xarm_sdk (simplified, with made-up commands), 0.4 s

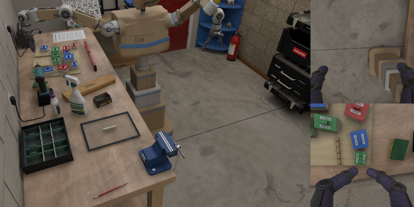R -76 -797 1098, 1 1 -100, 98 -18 1, 15, tips 0 -16 146, 0 15 146. L 440 356 1148, 0 0 -100, 0 -100 0, 126, tips 0 75 146, 0 -74 147. Base. Camera 1774 -675 1965, -71 32 -63, 39 92 2
right.set_servo_cartesian([-76.1, -797.3, 1098.1, 179.5, -0.5, 79.5])
right.set_gripper_position(100)
right.move_thumb(0.0, -16.0, 146.3)
right.move_index(0.0, 15.4, 146.3)
left.set_servo_cartesian([439.7, 355.9, 1148.0, 180.0, 0.2, 0.0])
left.set_gripper_position(850)
left.move_thumb(0.0, 74.5, 146.0)
left.move_index(0.0, -74.1, 146.5)
base.move(0.0, 0.0, 0.0)

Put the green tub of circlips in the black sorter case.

right.set_servo_cartesian([-85.0, -824.8, 1012.5, 180.0, 0.0, 78.0])
right.move_thumb(0.0, -15.9, 146.5)
right.move_index(0.0, 14.8, 146.6)
left.set_servo_cartesian([439.7, 356.2, 1147.7, 180.0, 0.1, 0.0])
